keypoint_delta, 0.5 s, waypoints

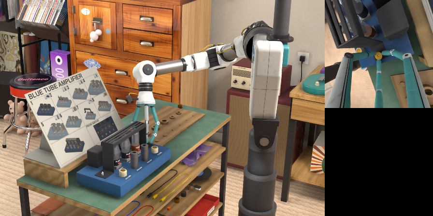R -62 916 1958, 1 91 -42, -10 42 90, 22, tips 0 -17 200, 14 8 199, -17 10 200. Base. Camera 992, 0 37 93, 100 -1 0

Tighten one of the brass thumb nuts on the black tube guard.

R528501492430508536459491494t500511497i487492496m514491495
